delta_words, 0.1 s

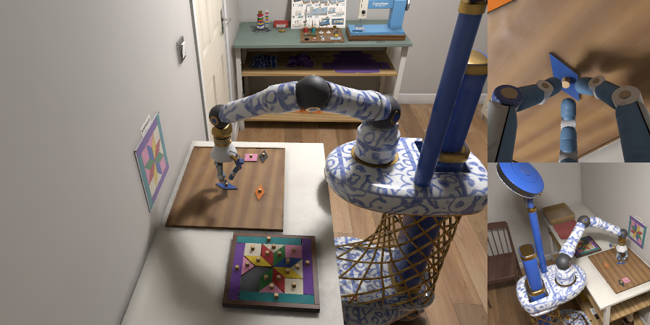R -104 855 1093, 0 100 0, -98 0 -18, 18, tips 0 -17 147, 14 8 147, -15 9 147. Base. Camera 1717, -3 59 81, 100 5 0

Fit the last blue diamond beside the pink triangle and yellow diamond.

R left 2 down 2 away 7 ccw 1 open 1t500500500i500500500m500499500 B500500500
